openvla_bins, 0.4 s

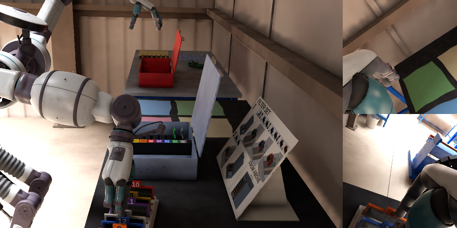R -130 243 1003, -2 95 30, -21 29 -93, 2, tips 21 42 153, 24 75 155, 9 54 92. L -136 -455 2014, -3 94 34, -100 -2 -4, 119, tips 21 13 152, 30 -130 154, 6 -130 154. Base. Camera 1535, 3 -94 -34

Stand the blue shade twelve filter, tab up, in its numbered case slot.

128 131 129 128 128 128 5 128 128 128 128 128 128 128 128 128 128 128 128 128 128 128 255 128 128 128 128 128 128 128 128 128 128 128 128
